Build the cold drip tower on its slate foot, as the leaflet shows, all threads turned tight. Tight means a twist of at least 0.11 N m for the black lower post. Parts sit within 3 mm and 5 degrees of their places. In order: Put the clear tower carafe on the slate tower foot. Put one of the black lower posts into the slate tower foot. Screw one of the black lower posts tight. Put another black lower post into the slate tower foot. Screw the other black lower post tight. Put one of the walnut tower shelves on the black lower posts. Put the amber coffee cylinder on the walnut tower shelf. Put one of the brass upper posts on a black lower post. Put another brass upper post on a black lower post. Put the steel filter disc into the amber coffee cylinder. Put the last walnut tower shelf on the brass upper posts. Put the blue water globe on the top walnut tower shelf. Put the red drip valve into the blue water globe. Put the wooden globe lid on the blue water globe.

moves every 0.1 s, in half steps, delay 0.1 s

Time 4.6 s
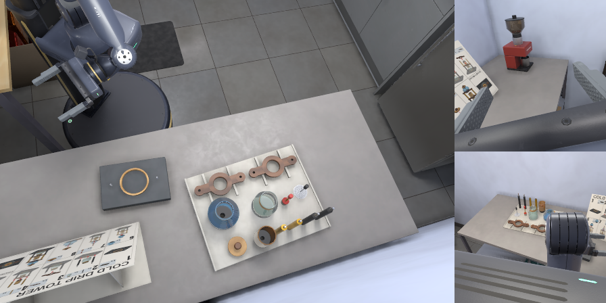C567 R399699363421512440439479576110e415626440

hold
B501502498
B505507491
B511515482
B516522473
B520529465
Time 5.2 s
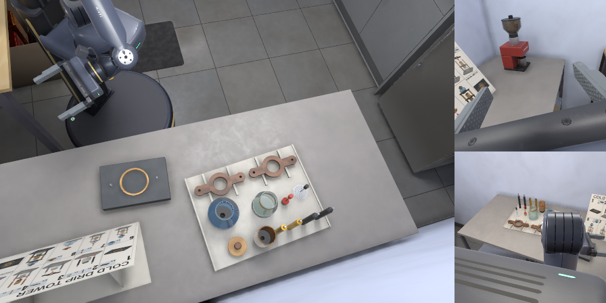C567 R400699365419512443442479578110e417626441

B525535458
B530540451
B534544444
B537548439
B540552435
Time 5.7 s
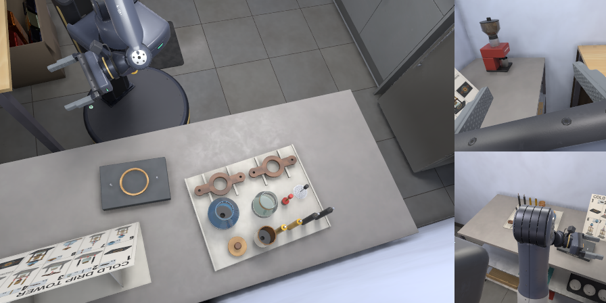C567 R405699375410512459457479588110e435626446

B541554433
B542554431
B542554431
B543555431
B541553434
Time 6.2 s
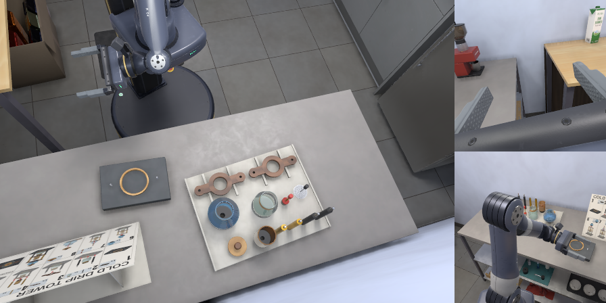C567 R415699386402512483481479596110e462626448

B539551436
B535547441
B533543445
B528537453
B524533459
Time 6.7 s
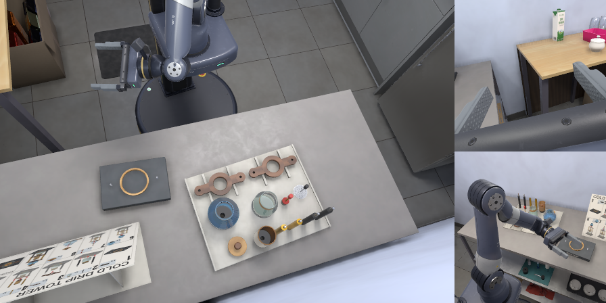C567 R426699394401512506503479598110e486626443

B520527467
R498500501 B514520476
B509513484
hold
hold
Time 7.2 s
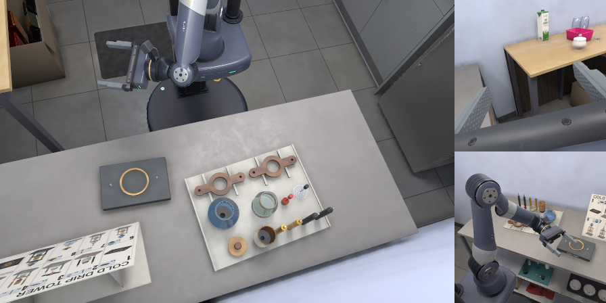C567 R432699396402512515513479597110e497626439

hold
hold
hold
R500496500
R500484500e500484500
R500466500e500466500
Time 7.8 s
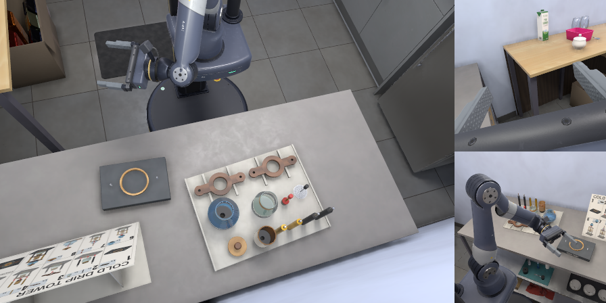C567 R431699396402512515512479597110e498626439

R498454501e501456502
R498452501e500456504
R501458502e500458500
R501472502e498464492
R500488500
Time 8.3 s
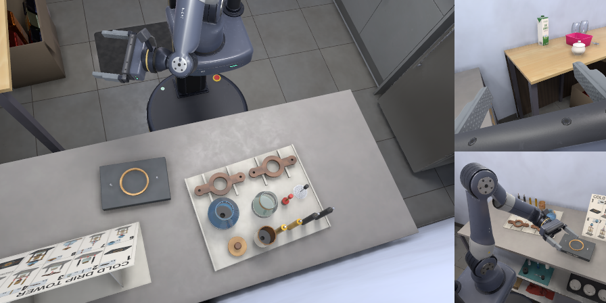C567 R431688396402512515512479597110e498615440

hold
hold
hold
hold
R506508490503498494470
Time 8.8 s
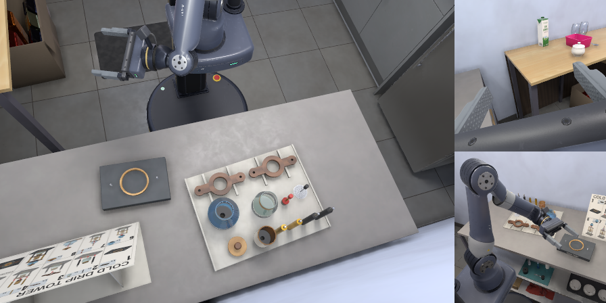C567 R431686396402512515512479597110e498613439

R514520479507496487500
R524530467511492483500
R530538457515490476500
R535544450517488473500
R540546447516486471500
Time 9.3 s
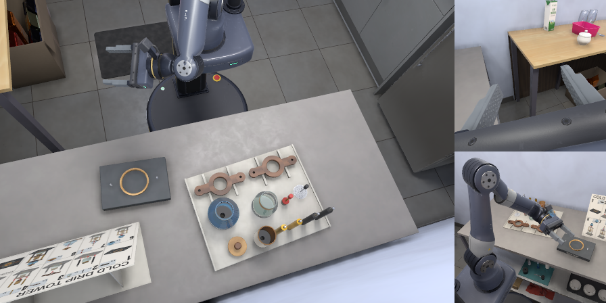C567 R437694388404526511503468595080e499613436

R547546444516484471500
R550546444516484471500
R554544444515482472500
R557542445514480470500
R562540445514478470500
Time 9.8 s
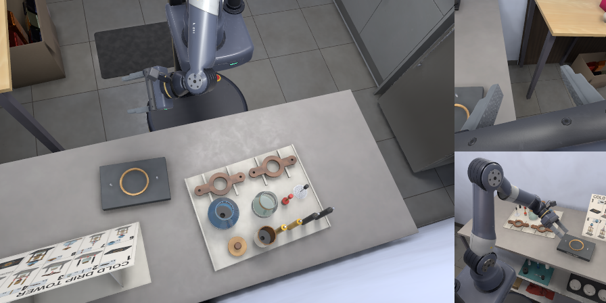C567 R451706373413549503478456587080e502616430

R564538446513478473500
R569536446511476474500
R572536444509474475500
R575534445509474475500
R579530447508474476500
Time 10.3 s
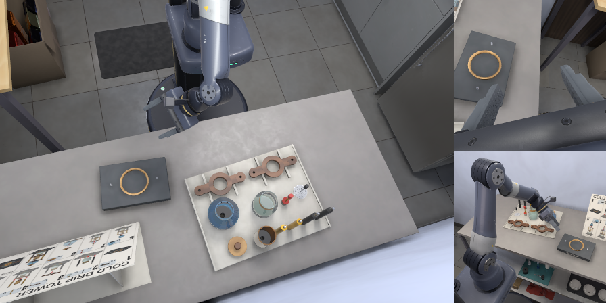C567 R470717358428569492449456574080e505618425

R581528448508472476500
R584524449506470477500
R587522450504470478500
R589520454502470478500
R591518454502470478500
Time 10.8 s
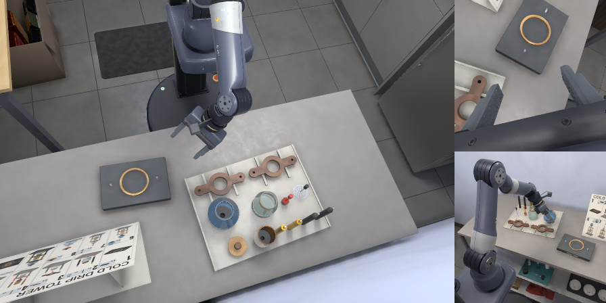C567 R493724343448583480423465554080e510621420

R594514455500470479500
R597510456499468480500
R598508458499468480500
R599504460497468481500
R602502462494468480500
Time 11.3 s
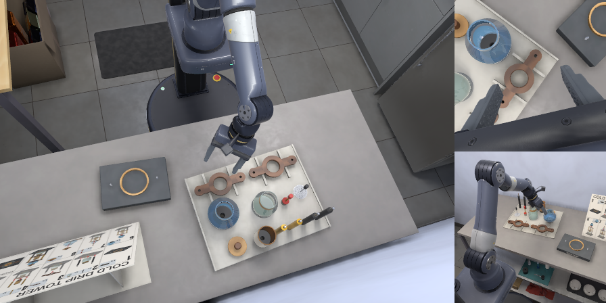C567 R520728331472591469406481528080e516624416

R603500464494468480500
R601498465493468483500
R596504463493470486500
R584510463493476486500
R560518464494484489500
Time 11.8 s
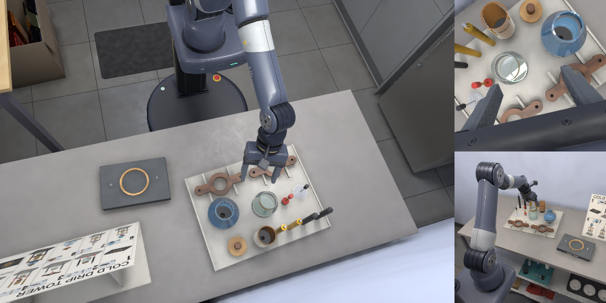C567 R547729321496591459400496501080e522629412

R533524469497492495500
R517524473
R509520479499498498500
R502510490
hold
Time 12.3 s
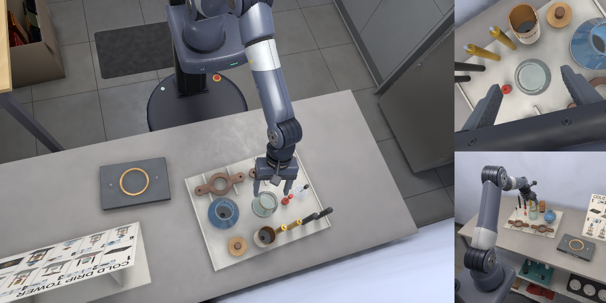C567 R555735313502591458400500495080e527636405

hold
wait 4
R497496504
hold
hold
hold
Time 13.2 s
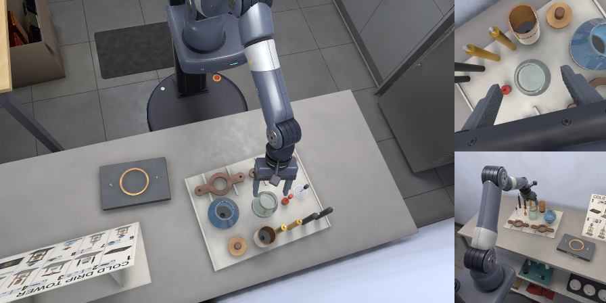C567 R555735313502591458400500495080e526636404

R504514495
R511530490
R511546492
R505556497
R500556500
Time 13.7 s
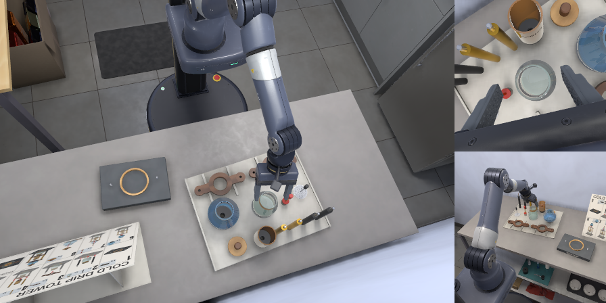C567 R557742311502591458400500495080e528640401

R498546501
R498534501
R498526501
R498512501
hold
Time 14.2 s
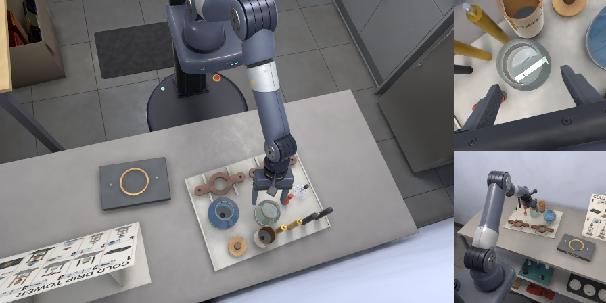C567 R557753311502591458400500495080e530646397

hold
hold
R499486503
R499472503
R498460501
R498456501
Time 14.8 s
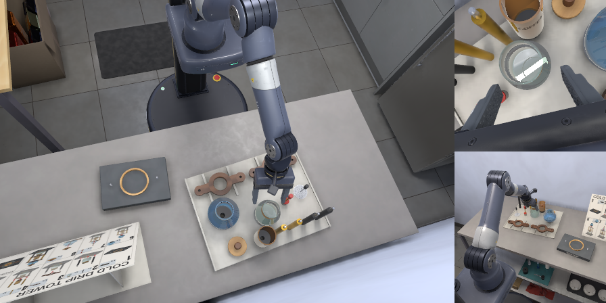C567 R557750311502591458400500495080e530645398

R498462501
R498474501
R498486501
hold
hold
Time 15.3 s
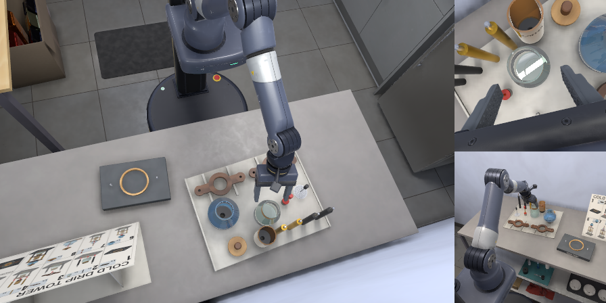C567 R557743311502591458400500495080e529641400

hold
R499488498
R501480493
R503490480
R505504470
R503512471
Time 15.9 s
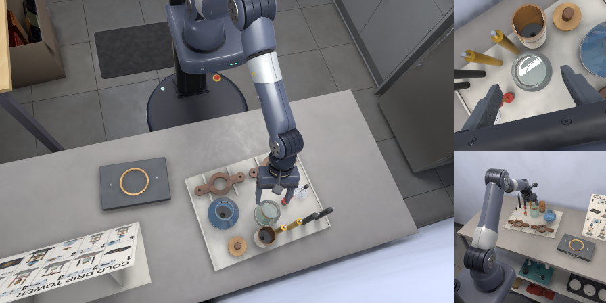C567 R558741308502591458400500495080e529642400

R503510480
R502518490
R501528497
R498536501
R499536503
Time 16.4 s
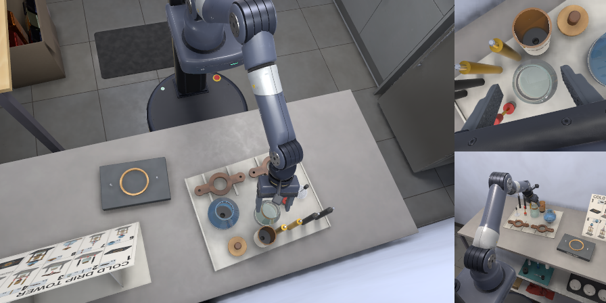C567 R559747304502591458400500495080e530648395

R499530503
R498520501
R498510501
hold
hold
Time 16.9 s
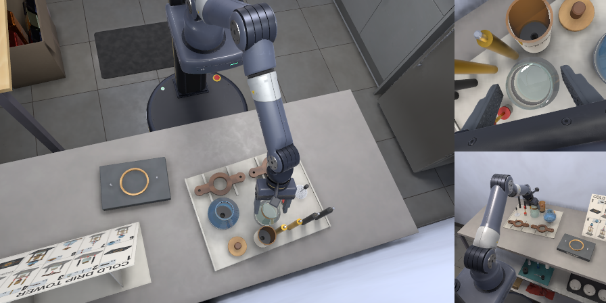C567 R559753304502591458400500495080e531651393

hold
R498498501500500500460
R498498501500500500460
R499500503500500500460
R499498503500500500460
R498498501500500500460
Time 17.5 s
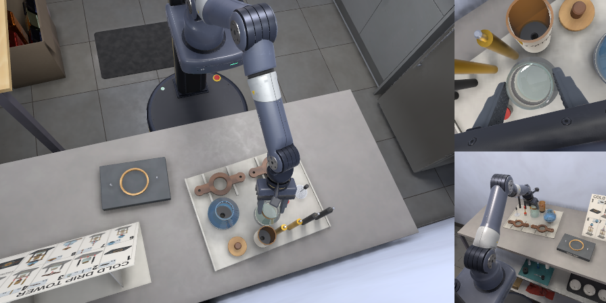C567 R559753304502591458400500495056e531651393

R498498501500500500490
R498498501500500500490
R498498501500500500490
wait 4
R498478501
R498456501
R499428503
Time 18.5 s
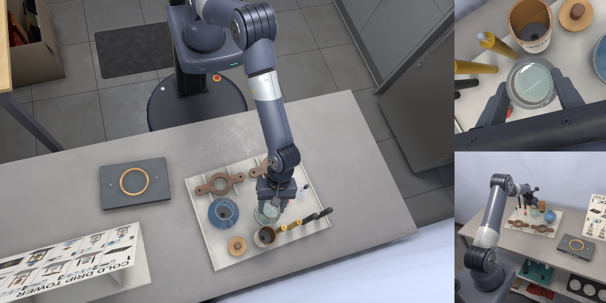C567 R559750304502591458400500495055e531651394

R497410504
R494398505
R484396508500504500500
R461410520500508500500
R438430533500512500500
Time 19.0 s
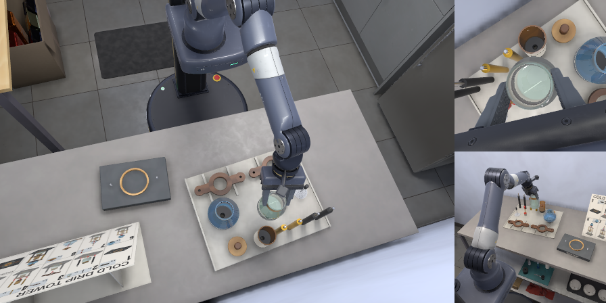C567 R556726305501591458400500497055e527640401

R419462543500514500500
R406488549500516500500
R402504554500518500500
R404508553500518500500
R403508551500518500500
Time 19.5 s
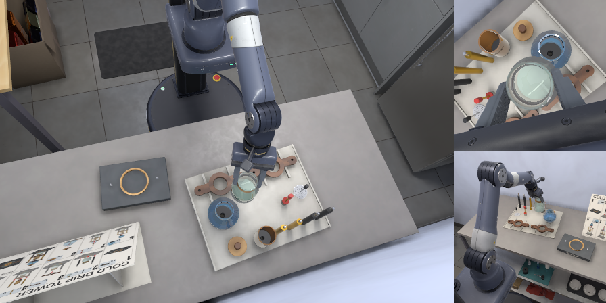C567 R533720318496591458401500511055e517626413

R401508548500520500500
R398510542500520500500
R396512539501520502500
R396514530501518502500
R395514524500520500500
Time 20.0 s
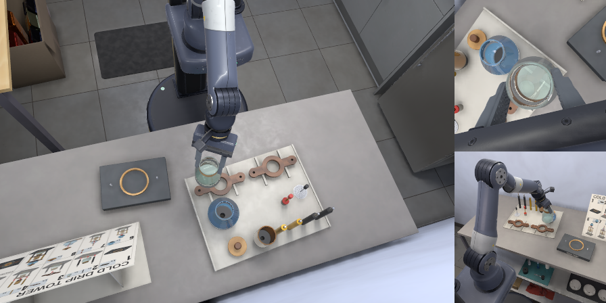C567 R506723329488591459404500529055e507620420

R394514517500520500500
R393516511500520500500
R392518505501520502500
R393518498501520502500
R393518493500520500500
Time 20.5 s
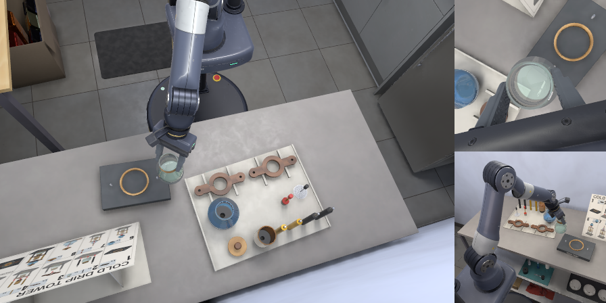C567 R477728332481591463411500546055e497621419

R393518493500520500500
R398518495498520501500
R410520496498518501500
R432528495500512500500
R461534498500508500500
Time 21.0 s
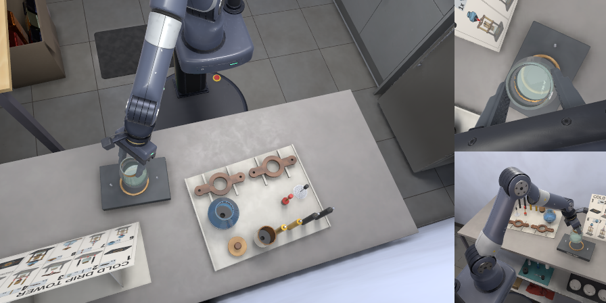C567 R450735330475591466421501561055e486627412

R482532500
R494526501
R500514500
R501504502
hold
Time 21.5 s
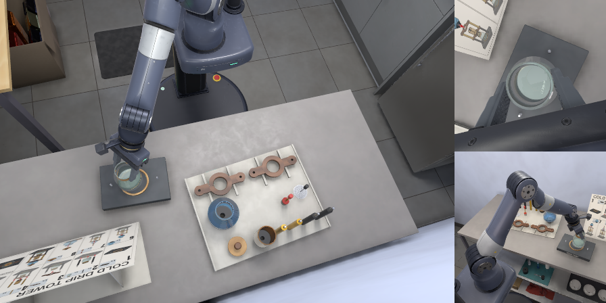C567 R446742329474591467422500563055e482632408

R501498502
hold
hold
R503498501
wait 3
R508508503
R514520504
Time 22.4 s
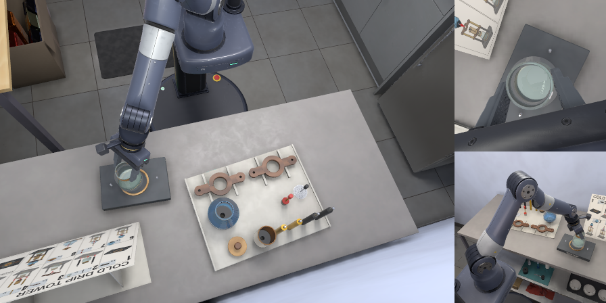C567 R446742329474591467422501563055e482632408

R511522503
R505516502
R503514501
R501514502
R501508502
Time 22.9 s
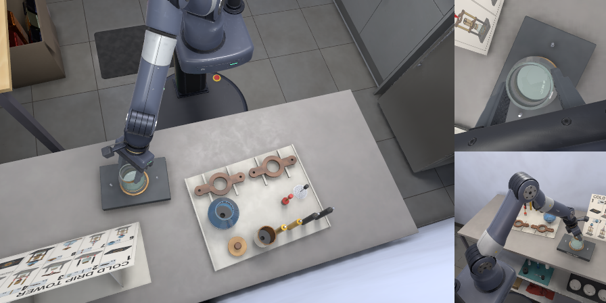C567 R448748329474591467422500563055e482634405

hold
hold
R499502503500500500517
hold
hold
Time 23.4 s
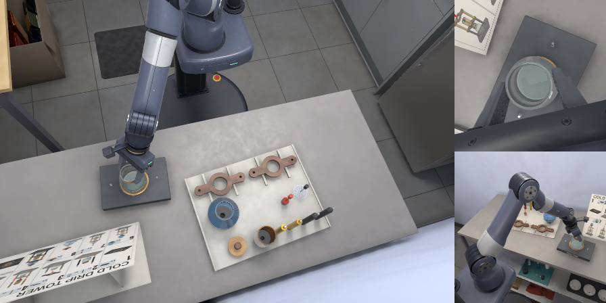C567 R448748329473591467422500563062e482634405

hold
hold
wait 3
R501496502
R501480502
R501462502
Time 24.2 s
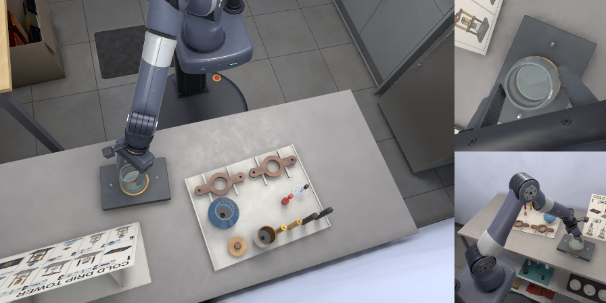C567 R448748329473591467422500563072e482634405

R507450501
R519448501500496500500
R553464502500490500500
R589480501500484500500
R606488501500480500500
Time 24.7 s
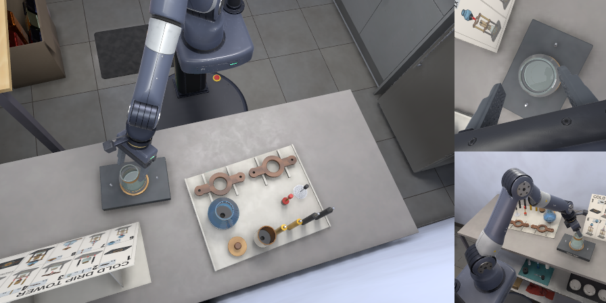C567 R454737329475591466420500560072e486628410

R607488502498478501500
R607488502497478499500
R611488501499478498500
R610488499499480498500
R609490497500480500500
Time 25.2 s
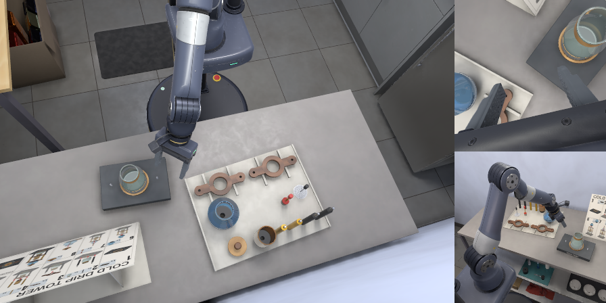C567 R483734329482590461410500543072e498624415

R607490493498478501500
R607490489497478499500
R605490485499480498500
R602492483499480498500
R594492480499482498500
